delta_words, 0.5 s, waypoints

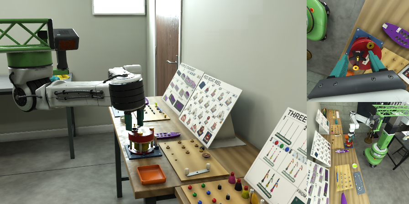R -84 438 1180, 0 100 0, 62 0 78, 62. Base. Camera 564, 0 27 96, 100 1 0

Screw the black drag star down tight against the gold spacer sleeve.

R right 0 ccw 64 B500500500
